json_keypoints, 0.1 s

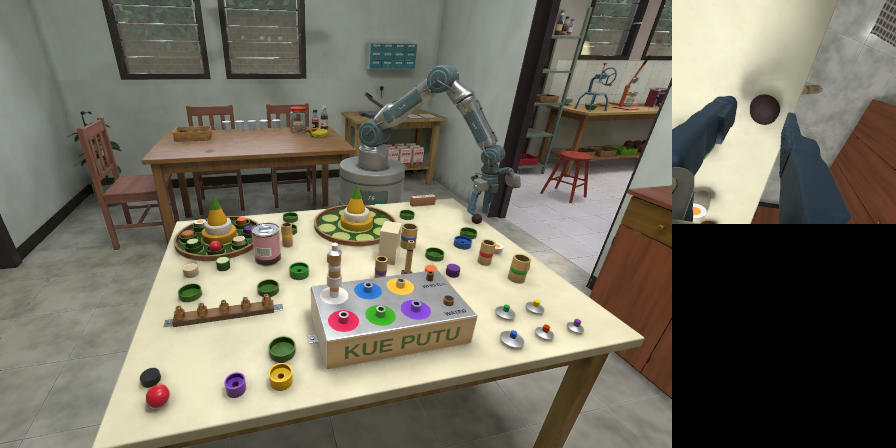R 369 474 60, -2 6 -100, -28 96 6, 57. Base. Camera 1794 -158 694, -89 -1 -45, -2 100 1
{"arm": {"points": [370.7, 466.3, 179.8, 379.7, 436.5, 57.6, 357.9, 510.5, 62.4]}, "base": [0.0, 0.0, 0.000]}

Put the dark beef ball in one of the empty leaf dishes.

{"arm": {"points": [370.8, 465.8, 157.2, 379.8, 435.5, 35.2, 358.1, 509.5, 39.7]}, "base": [0.1, -0.2, 0.000]}
